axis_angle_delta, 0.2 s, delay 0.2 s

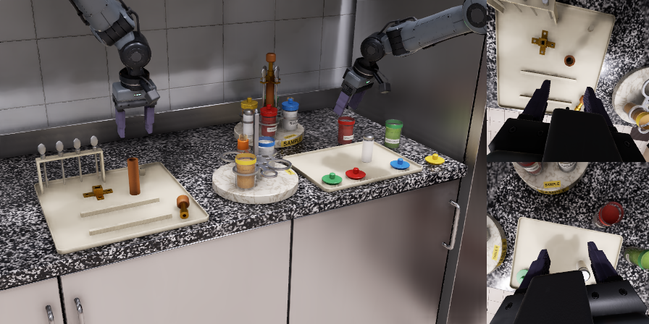R 270 -271 1005, 37 13 -92, 36 -93 1, 66. L 252 375 1041, 21 0 -98, 0 -100 0, 59. Base. Camera -1056 720 1522, 83 -41 -39, -44 -90 1

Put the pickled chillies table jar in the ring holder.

right position: 0.7 -11.3 -1.0; rotation: 0.03 -0.15 -0.99 20.2
left position: 0.0 0.0 0.0
base: 0.0 0.0 0.0
